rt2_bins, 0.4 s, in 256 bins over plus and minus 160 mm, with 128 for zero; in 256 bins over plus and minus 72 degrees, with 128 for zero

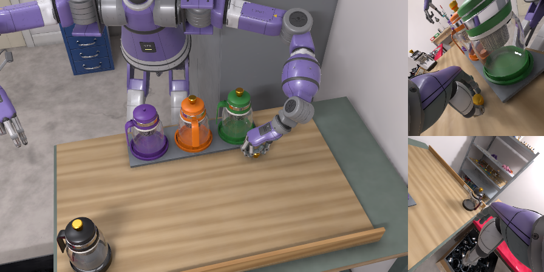R 533 -298 253, 0 -1 -100, 82 58 0, 87, tips 15 -4 125, 24 97 126, 6 98 125, -10 40 66. L 400 390 35, 0 -1 -100, -14 99 -1, 30, tips 15 -24 125, 24 -68 126, 6 -70 126, -10 -40 66. Base. Camera 1325 257 1125, -67 -3 -74, -4 100 0

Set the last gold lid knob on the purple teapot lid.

0 128 128 128 128 128 128 25 128 128 128 128 128 128 128 128 128 128 128 128 128 128 128 128 128 128 240 128 124 128 128 134 128 128 134 128 128 128 128 128 128 128
